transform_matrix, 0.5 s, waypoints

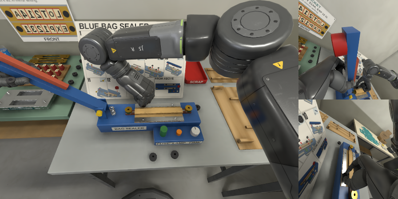R 455 -7 90, 1 -1 -100, -37 -93 1, 1, tips 14 35 122, 16 59 124, 7 44 65, -10 41 58, -21 41 53. L 432 269 242, -3 -99 -17, -100 3 0, 16, tips 15 -25 124, 15 -66 126, 6 -45 62, -10 -43 55, -22 -41 51. Base. Head -4 40. Camera 166 -3 447, 64 -6 -77, -7 -100 1
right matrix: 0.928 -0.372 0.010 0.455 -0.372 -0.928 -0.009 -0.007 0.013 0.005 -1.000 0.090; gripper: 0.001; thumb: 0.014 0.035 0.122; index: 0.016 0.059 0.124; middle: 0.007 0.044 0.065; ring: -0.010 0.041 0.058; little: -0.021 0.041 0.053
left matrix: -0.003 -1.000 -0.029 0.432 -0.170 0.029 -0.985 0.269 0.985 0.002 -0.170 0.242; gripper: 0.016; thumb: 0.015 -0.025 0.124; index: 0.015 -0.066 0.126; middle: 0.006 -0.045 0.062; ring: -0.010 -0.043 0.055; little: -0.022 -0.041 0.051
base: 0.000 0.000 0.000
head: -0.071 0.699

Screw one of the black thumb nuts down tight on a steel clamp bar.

right matrix: -0.036 -0.999 0.007 0.455 -0.999 0.036 -0.001 -0.007 0.001 -0.007 -1.000 0.086; gripper: 0.000; thumb: 0.015 0.040 0.122; index: 0.017 0.051 0.122; middle: 0.007 0.045 0.064; ring: -0.010 0.043 0.057; little: -0.021 0.041 0.052
left matrix: -0.003 -1.000 -0.030 0.432 -0.170 0.030 -0.985 0.270 0.986 0.002 -0.170 0.243; gripper: 0.001; thumb: 0.017 -0.040 0.121; index: 0.017 -0.051 0.122; little: -0.021 -0.041 0.051
